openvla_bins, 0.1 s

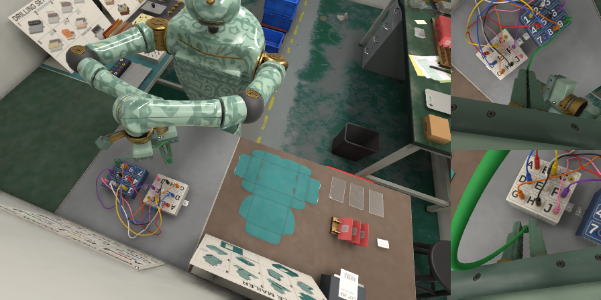R -217 37 791, 13 87 48, -95 24 -17, 11. L -254 15 638, -26 47 85, -32 -87 39, 2. Base. Camera 875, 6 -45 -89

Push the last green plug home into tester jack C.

121 133 116 129 130 134 0 121 138 121 124 117 134 0 128 128 128
